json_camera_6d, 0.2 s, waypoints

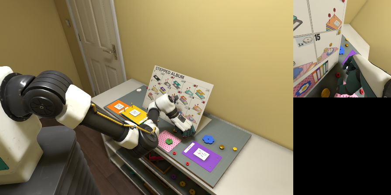R 204 202 962, 8 83 55, 85 23 -47, 17, tips 17 24 107, 17 69 108, 6 44 74, -10 40 66, -22 39 59. Base. Camera 1558, -8 -83 -56
{"arm": {"position": [0.204, 0.202, 0.962], "rotation": [0.516, -0.507, 0.690, 0.853, 0.230, -0.469], "gripper": 0.017, "thumb": [0.017, 0.024, 0.107], "index": [0.017, 0.069, 0.108], "middle": [0.006, 0.044, 0.074], "ring": [-0.010, 0.040, 0.066], "little": [-0.022, 0.039, 0.059]}, "base": [0.000, 0.000, 0.000]}

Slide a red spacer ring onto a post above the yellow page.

{"arm": {"position": [0.206, 0.213, 0.969], "rotation": [0.509, -0.516, 0.689, 0.857, 0.227, -0.462], "gripper": 0.017, "thumb": [0.017, 0.024, 0.107], "index": [0.017, 0.067, 0.108], "middle": [0.007, 0.043, 0.074], "ring": [-0.010, 0.040, 0.065], "little": [-0.021, 0.039, 0.060]}, "base": [0.000, 0.000, 0.000]}
